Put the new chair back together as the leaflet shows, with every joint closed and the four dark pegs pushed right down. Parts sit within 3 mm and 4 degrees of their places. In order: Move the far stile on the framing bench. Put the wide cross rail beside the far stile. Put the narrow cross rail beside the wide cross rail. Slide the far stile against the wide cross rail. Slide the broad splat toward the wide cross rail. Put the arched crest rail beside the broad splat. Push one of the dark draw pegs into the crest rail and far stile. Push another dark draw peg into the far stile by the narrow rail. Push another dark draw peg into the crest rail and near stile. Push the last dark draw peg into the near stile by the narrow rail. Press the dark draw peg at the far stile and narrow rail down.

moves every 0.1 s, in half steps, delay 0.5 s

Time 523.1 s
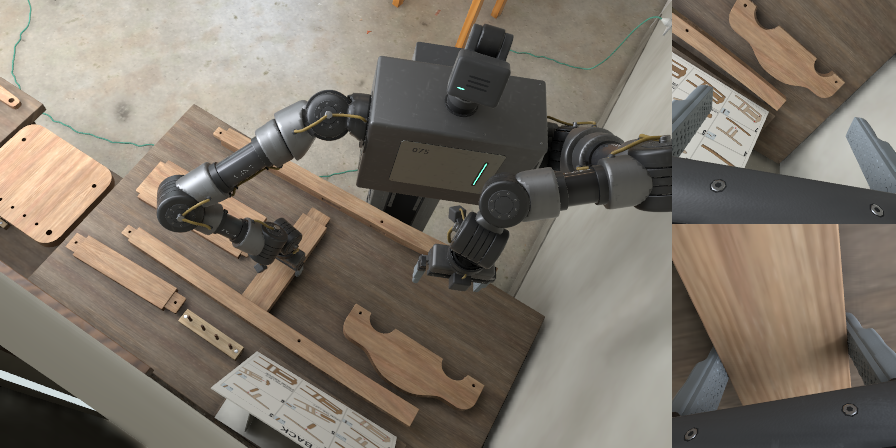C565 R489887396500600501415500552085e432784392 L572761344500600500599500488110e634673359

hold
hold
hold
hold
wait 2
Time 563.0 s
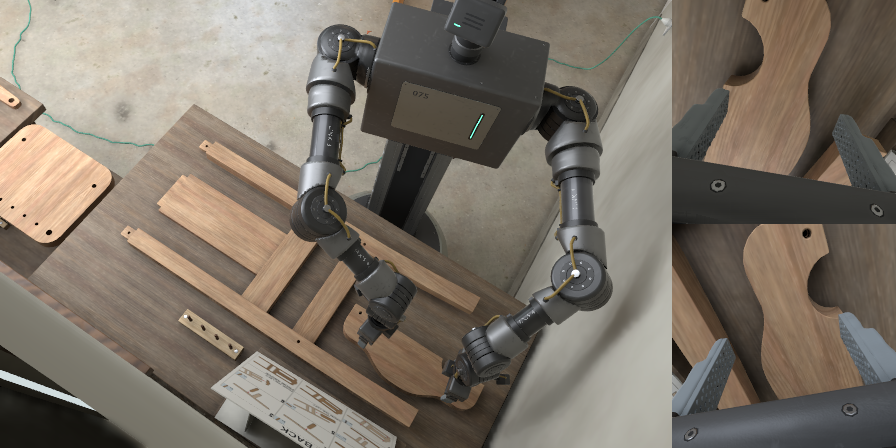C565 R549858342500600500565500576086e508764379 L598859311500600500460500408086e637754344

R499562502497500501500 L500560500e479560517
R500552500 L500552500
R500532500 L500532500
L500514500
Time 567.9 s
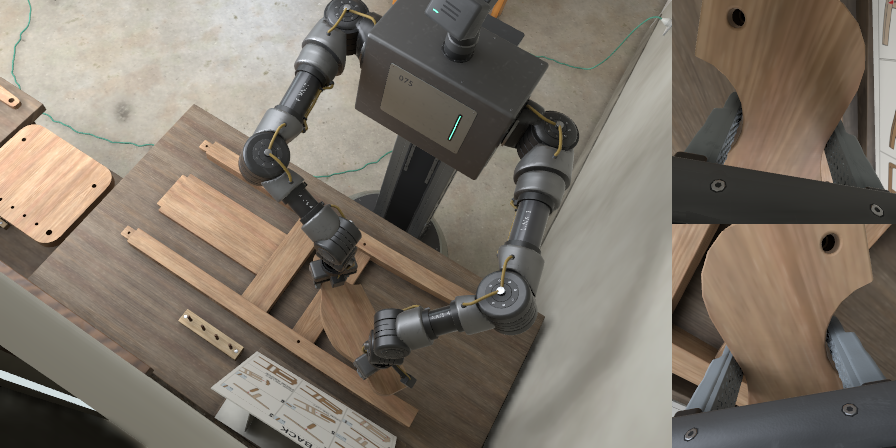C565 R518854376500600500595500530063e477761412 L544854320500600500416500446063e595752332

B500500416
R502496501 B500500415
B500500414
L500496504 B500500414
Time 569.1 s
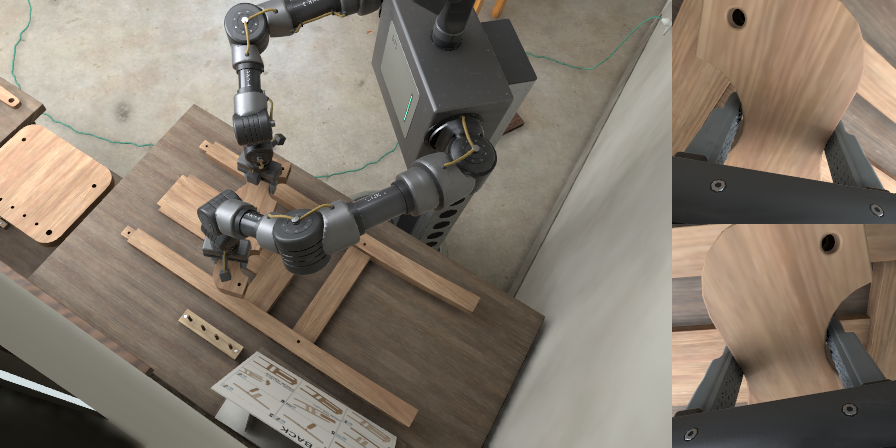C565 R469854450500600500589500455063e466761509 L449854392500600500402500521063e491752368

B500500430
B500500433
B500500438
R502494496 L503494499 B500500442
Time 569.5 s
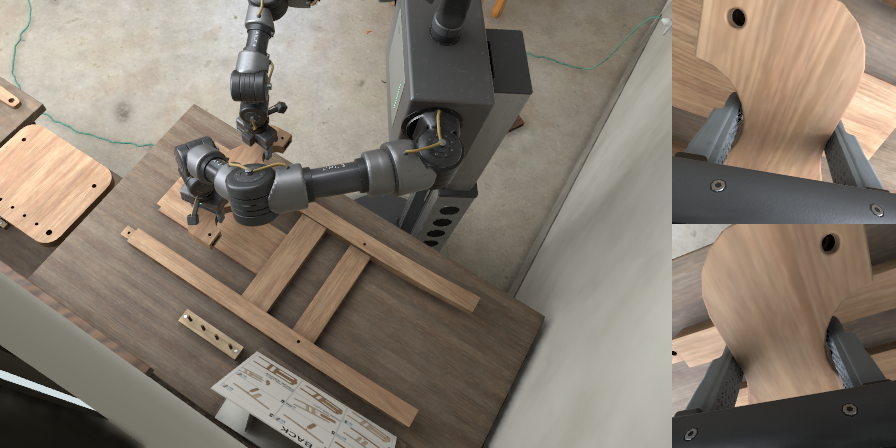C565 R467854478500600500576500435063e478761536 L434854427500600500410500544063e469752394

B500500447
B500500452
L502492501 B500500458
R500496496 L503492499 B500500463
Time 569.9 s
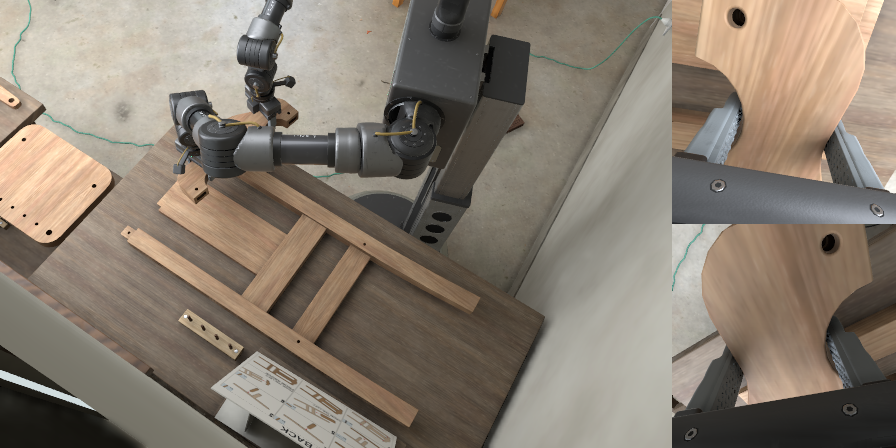C565 R471854503500600500561500420063e493761556 L428854459500600500421500561063e455752418

L503492499 B500500469
B500500475
B500500480
B500500486
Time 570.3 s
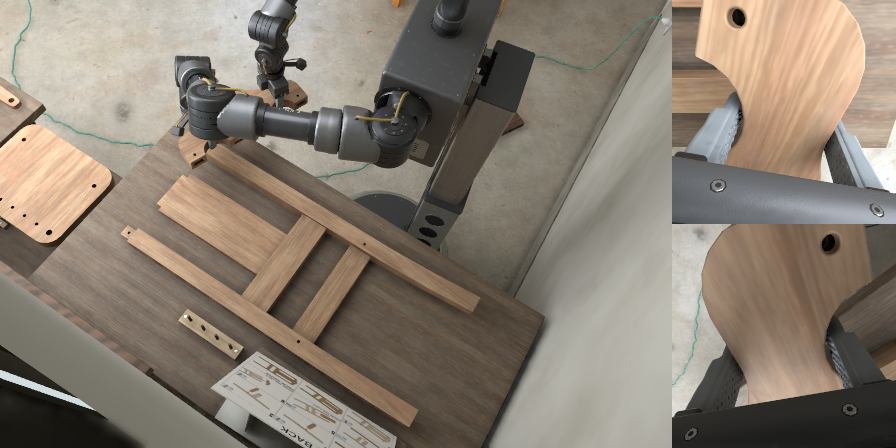C565 R477854520500600500548500412063e506761568 L428854483500600500431500573063e449752438

R498496495 L501494498501494498500 B500500492
B502500500
L503494499 B510500510
R499496497 B521500522
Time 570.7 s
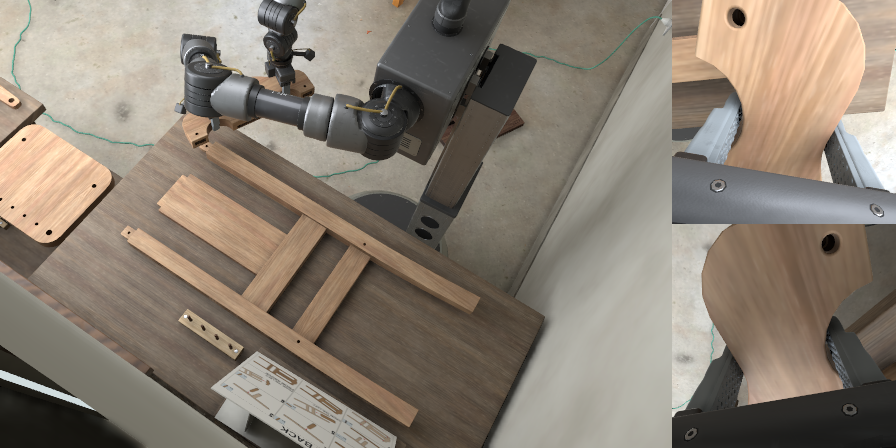C565 R481854529500600500540500408063e514761574 L429854497499600499438500578063e446752449

B533501534
L493502501 B543501545
R490500498 B551502553
R495498496 B557503560
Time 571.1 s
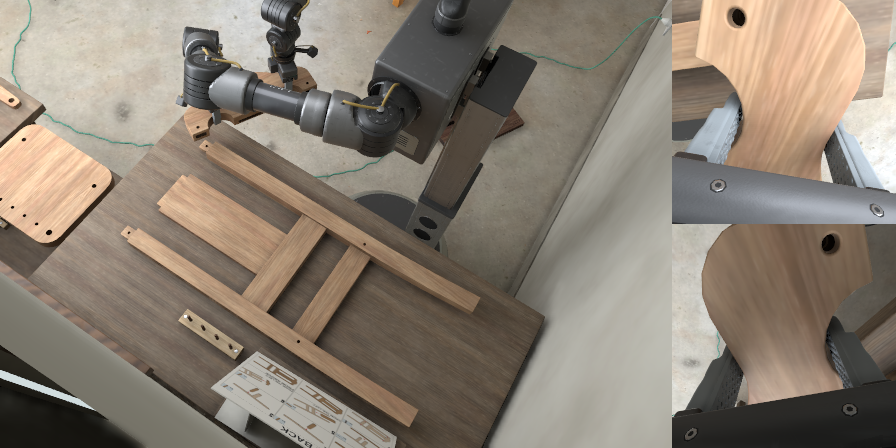C565 R482854530500600500538500408063e513761575 L429854499499600499439500579063e444752450

B561503563
L503494497 B563503563
B561503562
B557503560
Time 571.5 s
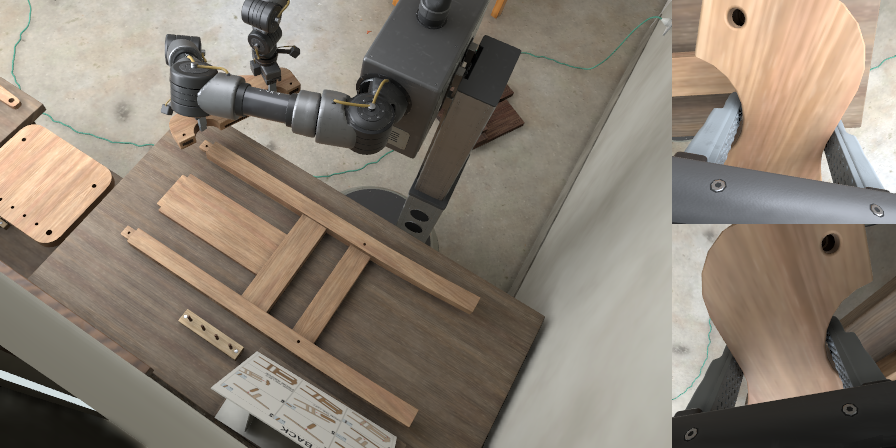C565 R463854526500600500548500412063e485761573 L414854490499600500431500572063e433752440

B552503554
B544502545
B536501535
L507492505 B524501523
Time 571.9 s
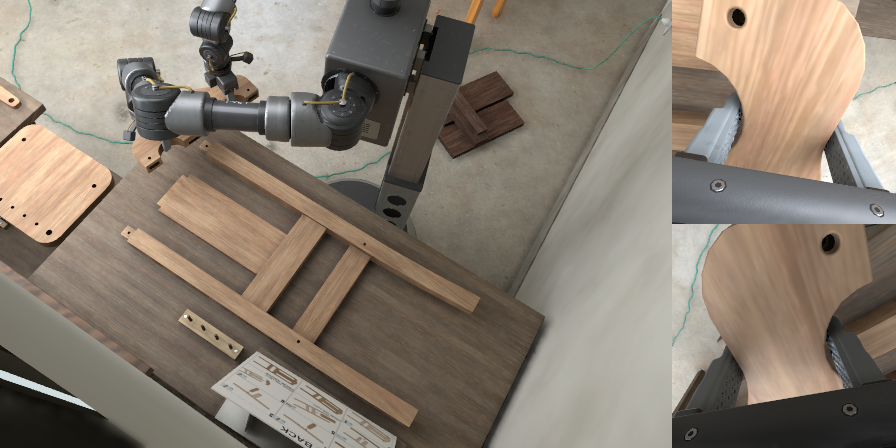C565 R430854513500600500564500423063e444761563 L389854468500600500419500558063e418752423

R505494504 B512501512
R507494505 L507490510
hold
hold
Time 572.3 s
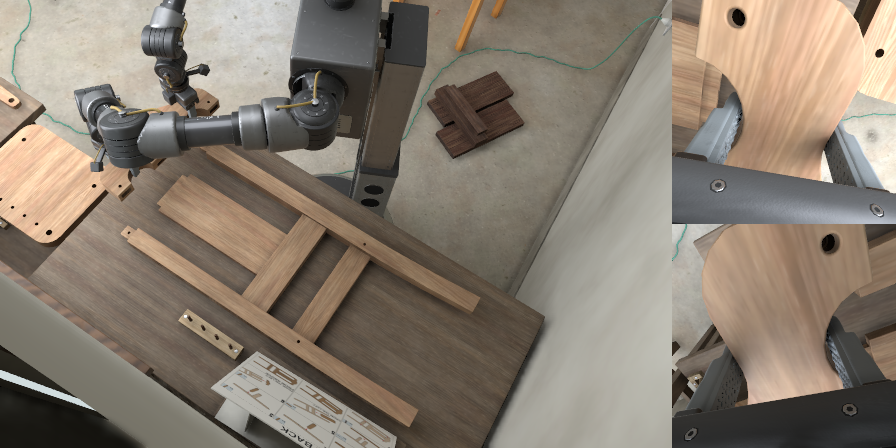C565 R407854498501600500575500433063e416761551 L373854447500600500411500545063e409752409

hold
hold
hold
hold
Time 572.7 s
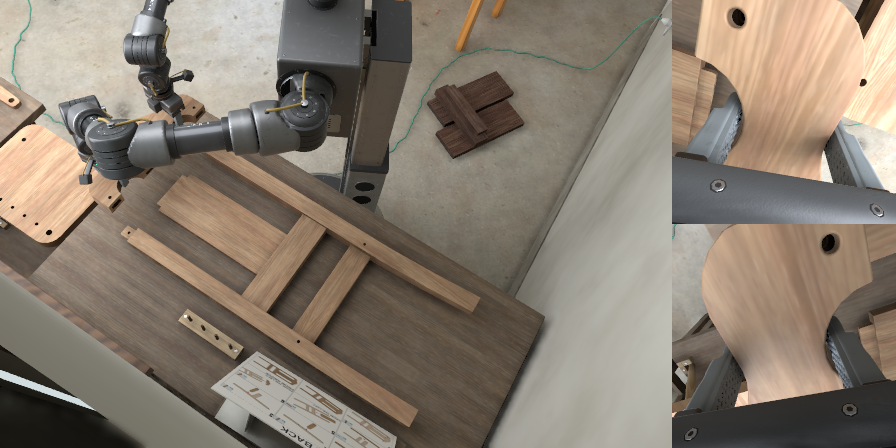C565 R402854495500600500577500436063e411761550 L370854443500600500409500542063e407752407

hold
R500518500500500500500 L500514500500500500500
R495542496 L495538496
R492562494 L490560493
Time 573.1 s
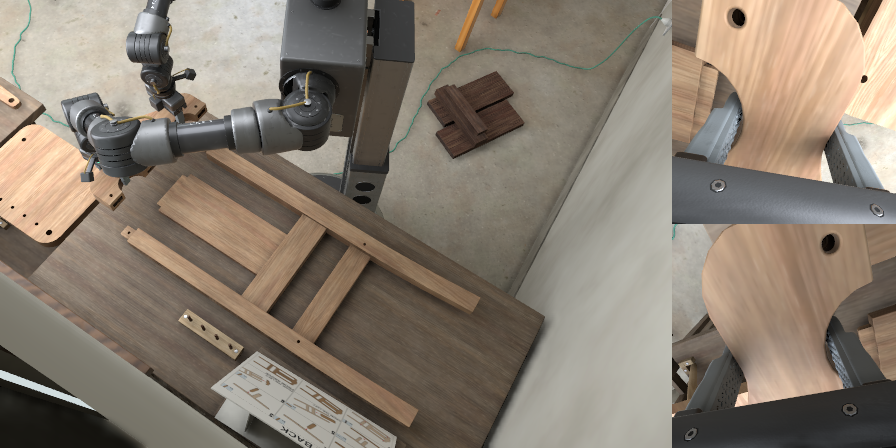C565 R402854495500600500577500436063e411761550 L370854444500600500409500542063e407752407

R488564492 L487564494
R490566493 L490566493
R492564494 L492564494
R495554496 L495554496
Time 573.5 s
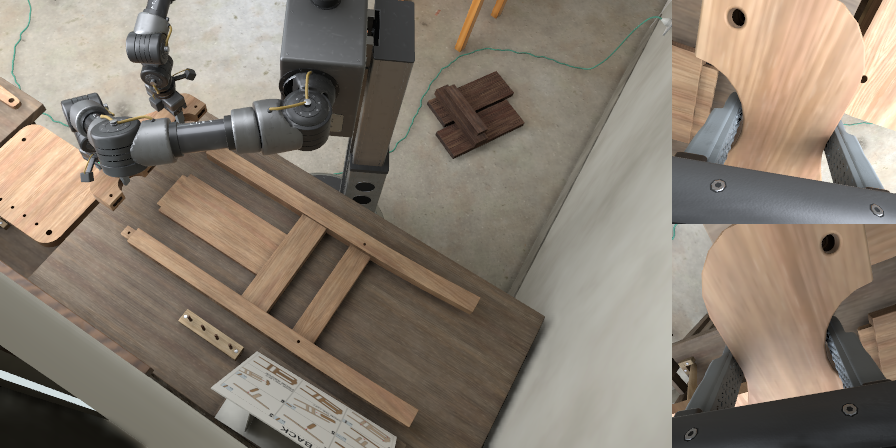C565 R402856495500600500577500436063e412764549 L370856443500600499409500542063e407754408

R497546497 L496544498
R499538497 L496538498
R499536497 L498536499
R501532498 L501534498
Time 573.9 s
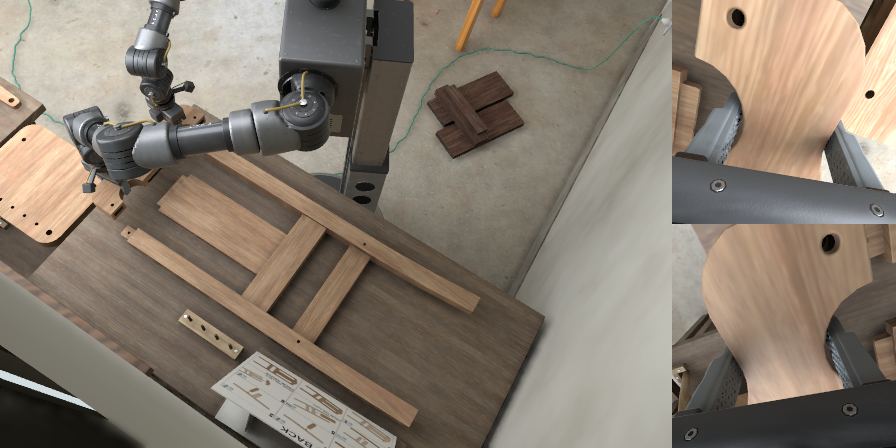C565 R400870494501600500577499436063e414773545 L367869442500600500410500543063e408765413

R501528498 L501528498
R501518498 L500516500
L500504500
hold
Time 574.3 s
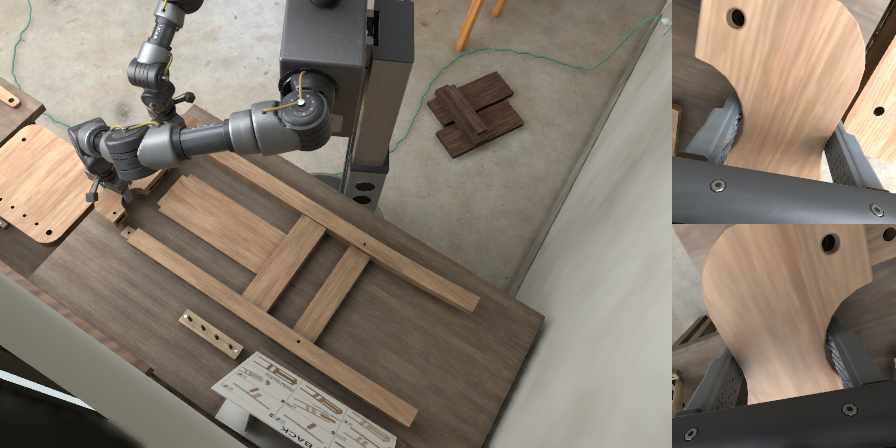C565 R399880493501600500576500436063e417779542 L366879441500600500410500543063e409772417

hold
hold
R501496494 L501496494
R499498487 L499498488
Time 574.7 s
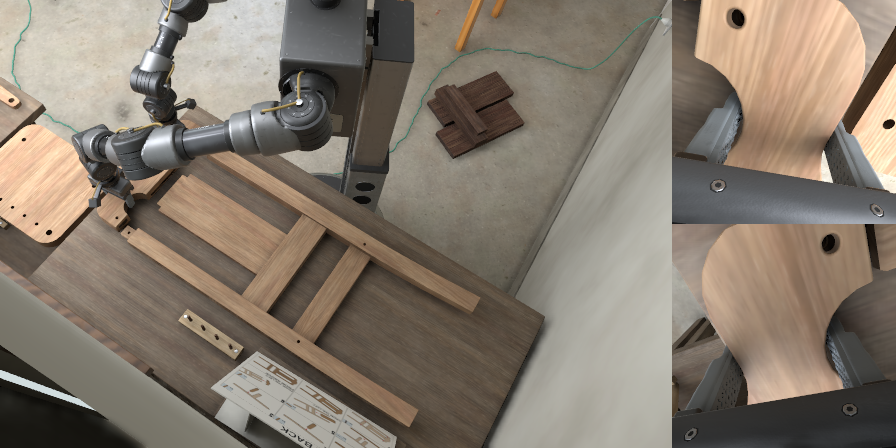C565 R398885493500600500576500436063e418782540 L366884441500600500410500543063e409776419

R499498482e503496477 L498502484
R501500483e503496477 L501502483
R504498486 L504502486
R506498492 L508500492
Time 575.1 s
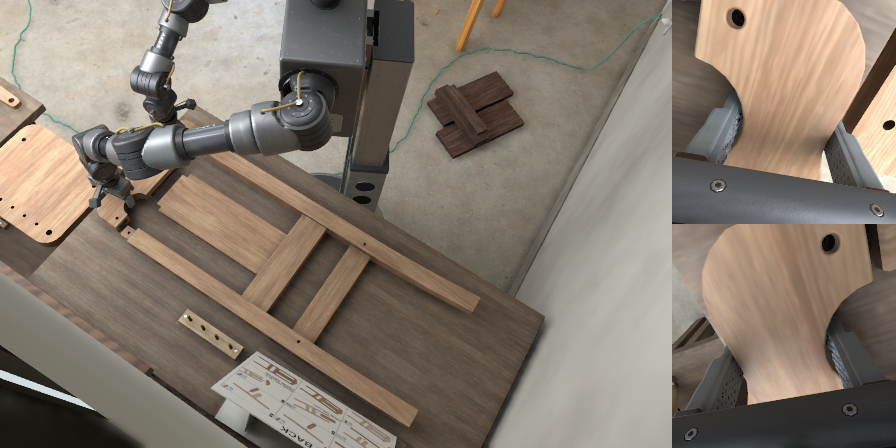C565 R398885492500600500577500436063e418782539 L366884441500600500410500543063e410776418

R509498495 L509500495
R511496496 L511498496
R511496494 L511496494
R511496494 L512496492
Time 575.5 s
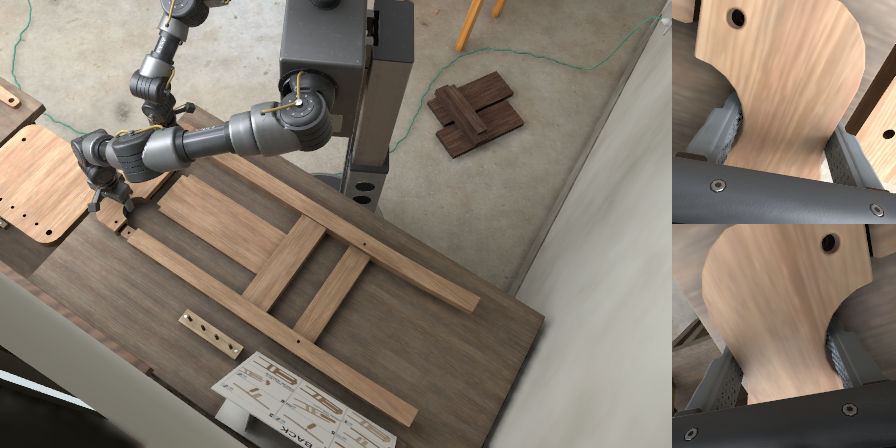C565 R398886489501600500577500436063e419782535 L366885438500600500410500543063e410777417

R512496492 L512496492
R514496493 L512496492
L509496495
hold
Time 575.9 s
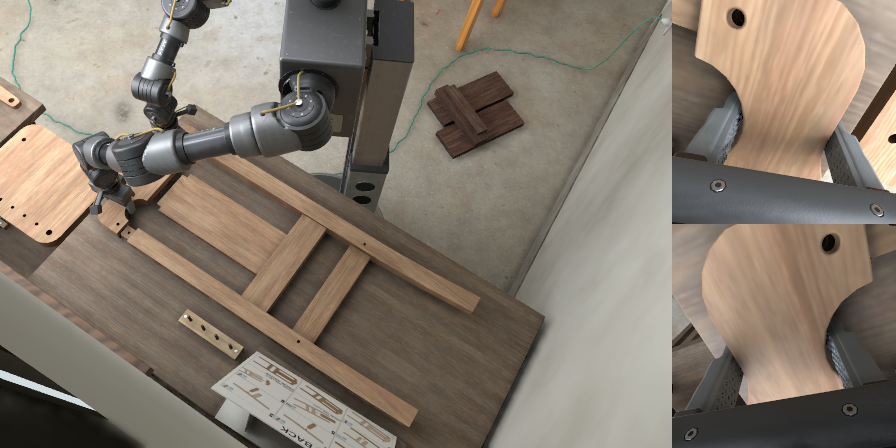C565 R400886488501600500577500436063e419783535 L368886437500600500410500543063e410776414

hold
hold
R504496500 L503498497
R507498499 L506498496
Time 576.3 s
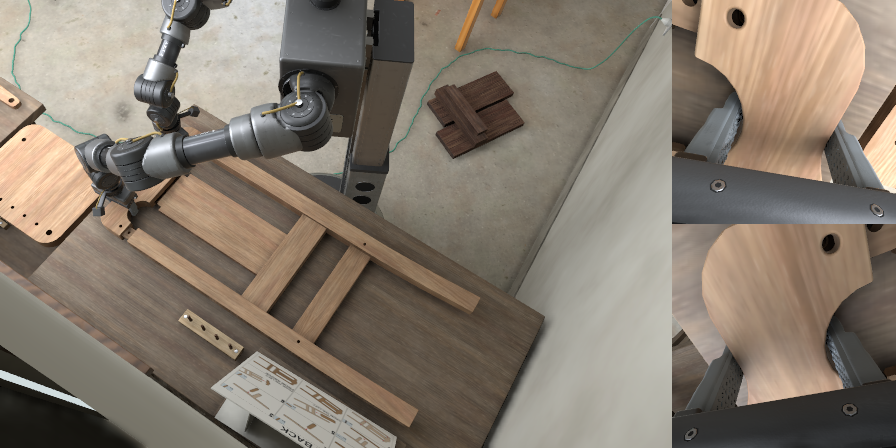C565 R402886487500600500577500436063e419783535 L370886435500600500410500543063e410776412

R511498496 L510498493
R511498494 L512498492
R514498493 L515498491500498500500
R517498492500500500500 L516498489
R519498491 L516498488
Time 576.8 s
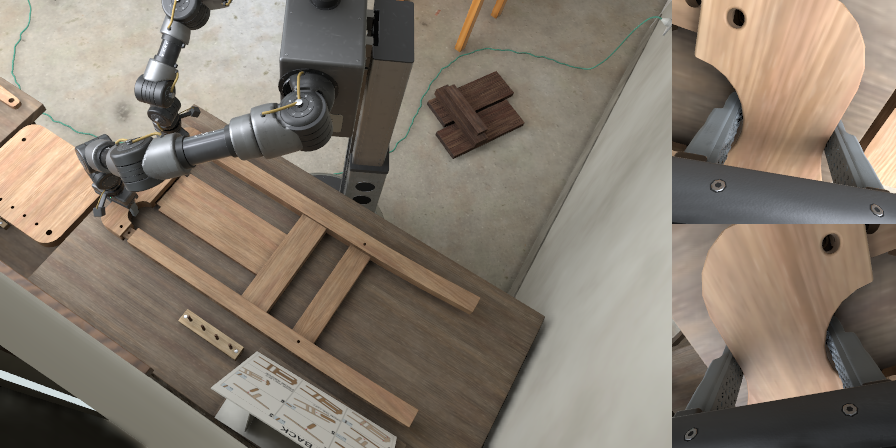C565 R402886487500600500577500436063e420783534 L370886435500600500410500543063e410776411

R519498491 L518500488
R517498492 L516500489
R513498495 L513498490
R511498496
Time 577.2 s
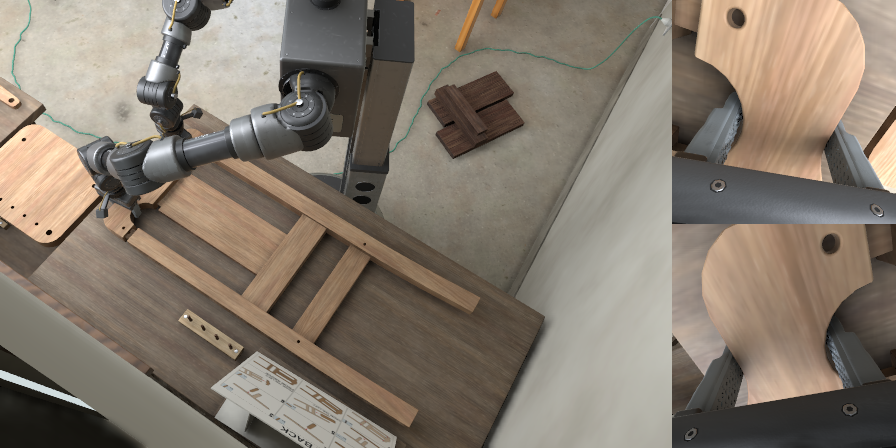C565 R404886485500600500577500436063e420783534 L372886434500600500409500542063e411775408

hold
R506498501500500500500
hold
hold
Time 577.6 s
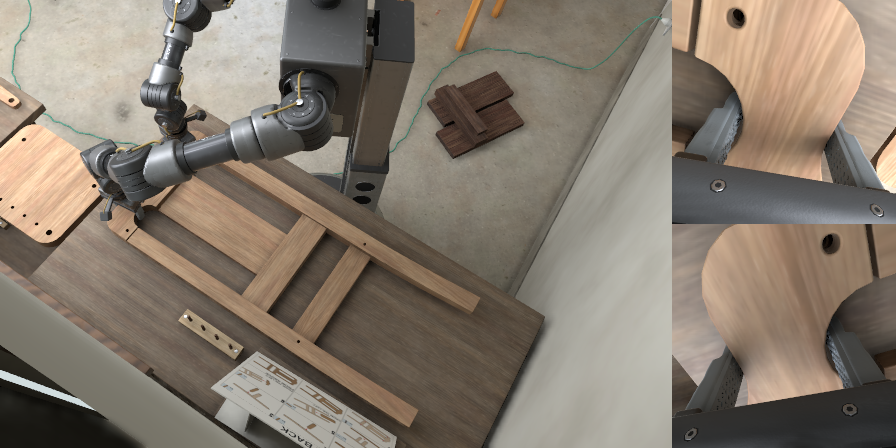C565 R407886484500600500577500436063e420784533 L375886432500600500409500543063e412774404

R503496499 L503496499500500500500 B500500500
hold
hold
hold
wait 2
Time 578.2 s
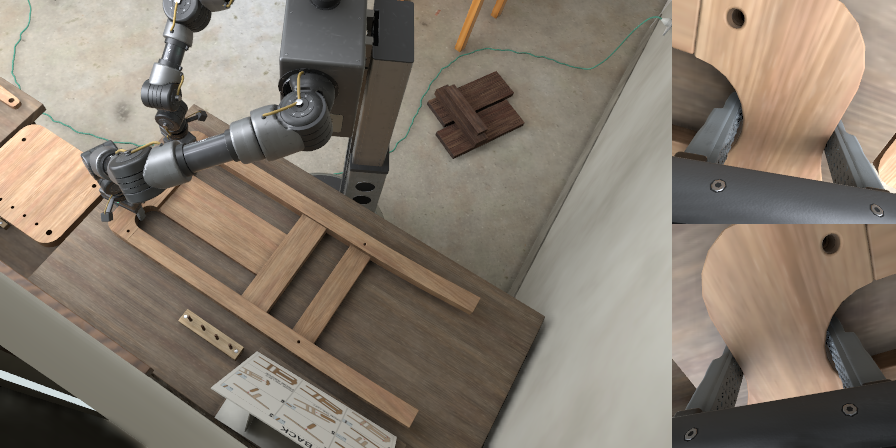C565 R407886484500600500577500436063e420784533 L375886432500600500409500542063e412774404

hold
hold
R503498499500500500521 L503498499500500500522
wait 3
L499500502
hold
R499496502 L499494502
R502476501 L503472499500498500500
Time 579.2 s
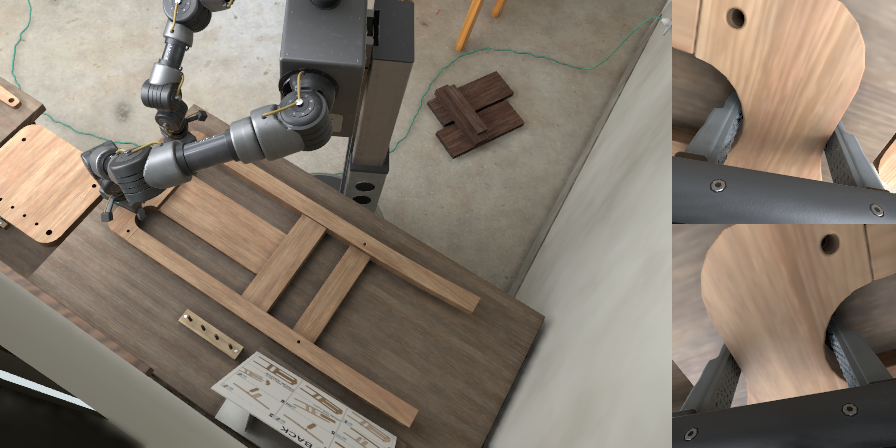C565 R407886484500600500577500436082e420784533 L375886432500600500409500542075e412774404

R502450501500500500460 L503446499499498502460
R495424507500500500460 L502422505500500500460
R481414518499502502460 L503416512500496500460
R456428535493506506460 L503436519504484500460
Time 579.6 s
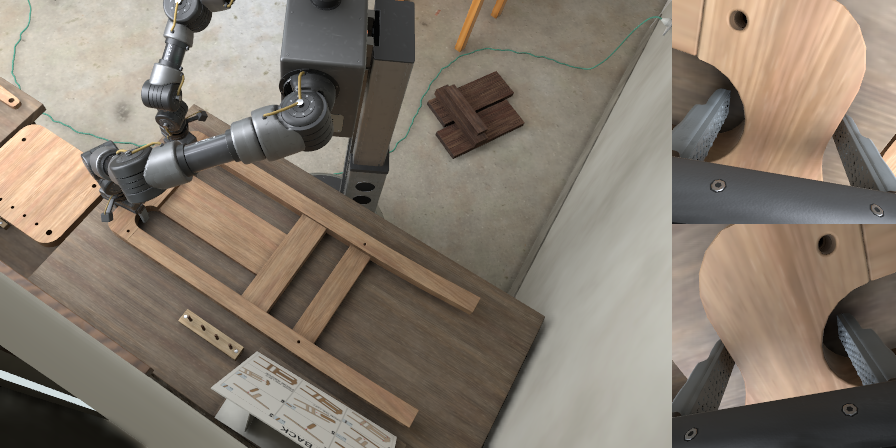C565 R407886484500600500577500436084e420784533 L375886432500600500409500542085e412774404

R433452553489510510467e476460579 L503464519508470501460
R420472563487512514500 L501484518510462502473
R413480564487512514500 L499488517510460502500
R414484565485512513500 L501488518512460503500
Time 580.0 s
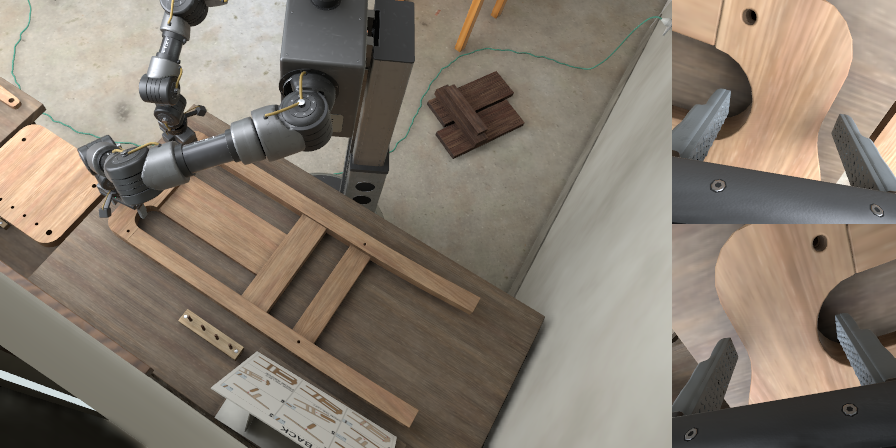C565 R407875484500600500577500436067e416776538 L375875432499600500409499542075e411765399

R414482567485512513500 L500486520512460503500
R415480567487512514500 L501488522512460503500e508502482
R414482565487512514500 L500490524512460503500
R417482564487512514500e506490562 L501490522512460503500
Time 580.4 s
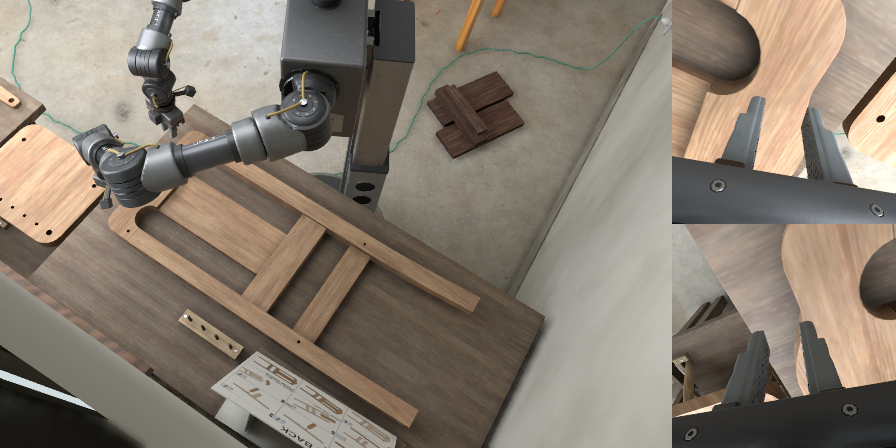C565 R394866494492599493572501431026e413770554 L376868436497600505403496523026e412764395

R421484559488512512500e508490556 L501490522512460503500
R438486547491510511500e504490539 L498490523512460503500
R457490533494506508500e504498526 L499490522512460503500
R477494518 L501490522512460503500
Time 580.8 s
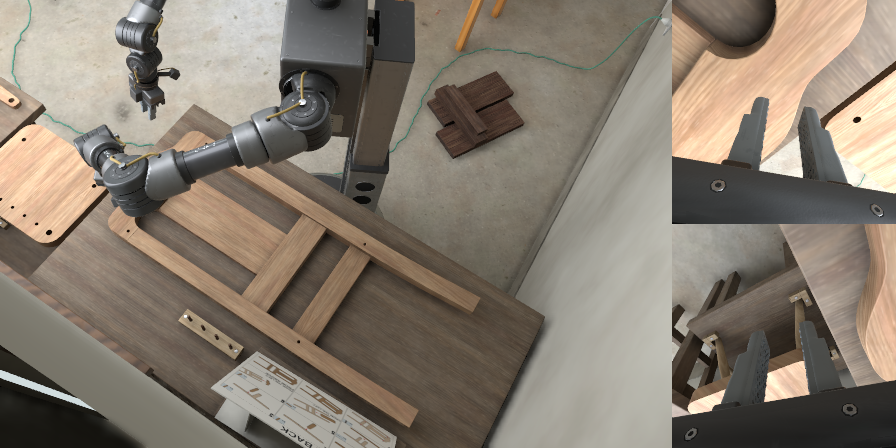C565 R379863506484598486567501426026e413769566 L376865439494599510400494499026e413765392

R490498507497502501500 L501490522512460503500
R500500500 L501490522512460503500
L499490522512460503500
L498490523512460503500
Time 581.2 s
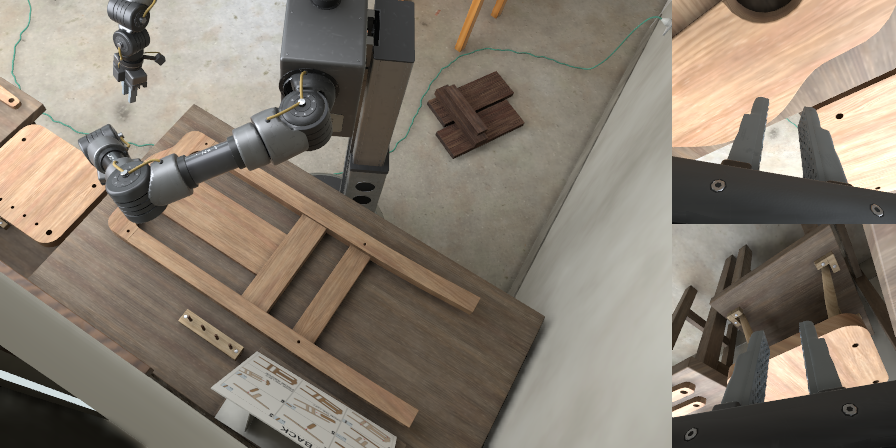C565 R364860518474594480561500421026e414767577 L376863444488598516406493468026e415767388

L498490523512462503500
L500490520510466502500
L502492516508472501500e499502502
L500494511505482502500
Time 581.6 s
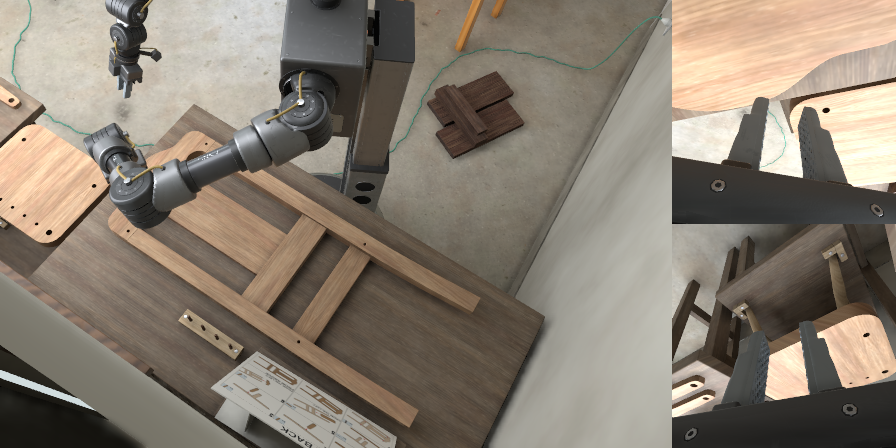C565 R362860519473594479560500420026e414767578 L376861449481596519418495443026e417770386

hold
hold
hold
hold
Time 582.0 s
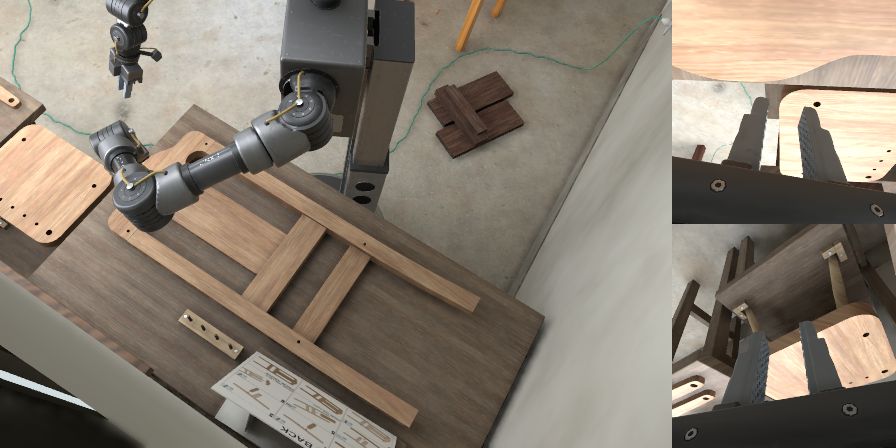C565 R362860519473594479560500420026e414767578 L376860452475595521433498426026e417772386

B500500505
B500500513
B500500522
R500498496 L502500496 B501500531
B501500539
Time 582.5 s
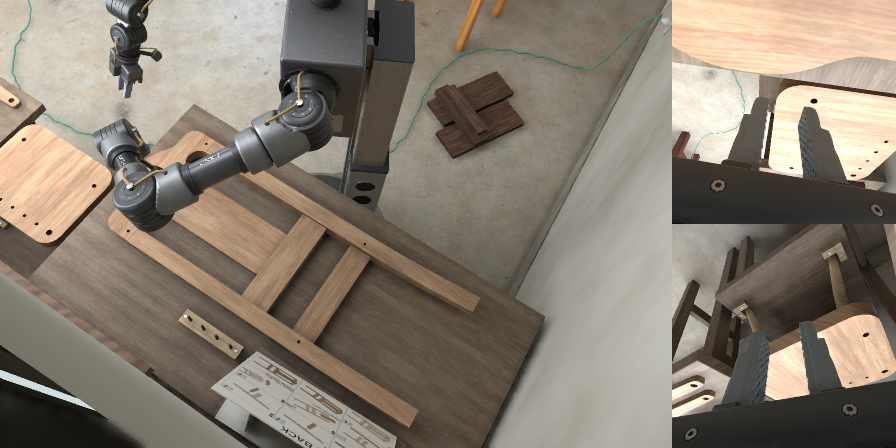C565 R362860519473594479560500420026e414767578 L376859454472594521439499421026e417771386

R500500496 L500500496 B501500546
R501500498 L501500498 B501500553
B501500560
B501500566
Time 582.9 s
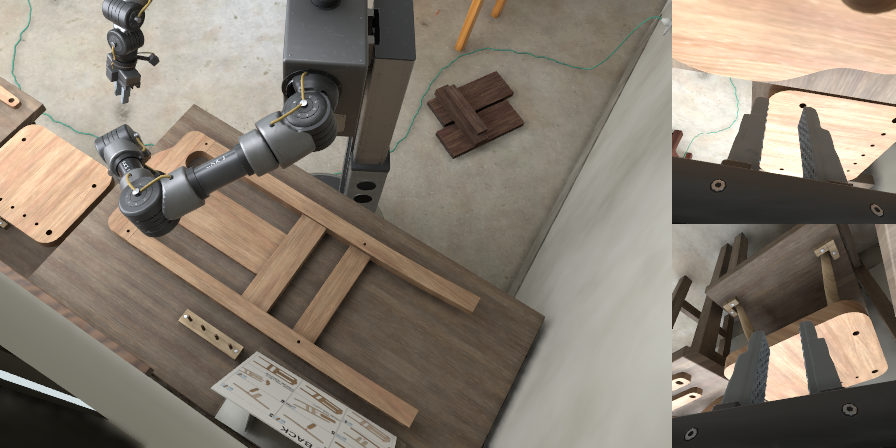C565 R360860510474594477565500424026e409767571 L378859445471594519444499417026e424771380

R502498496 L502500496 B501500571
B501500574
B501500578
B501500580
